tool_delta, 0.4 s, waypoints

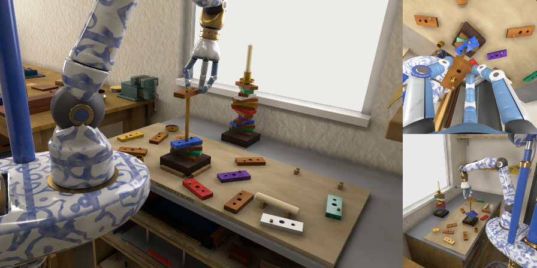R 9 222 983, -12 99 -13, 87 4 -50, 25, tips 0 -43 148, 7 6 147, -7 5 147. Base. Camera 499, 2 36 93, 100 -5 0

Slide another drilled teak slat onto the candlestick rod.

R518504602500504501485t500521495i493486493m507486493 B500500500
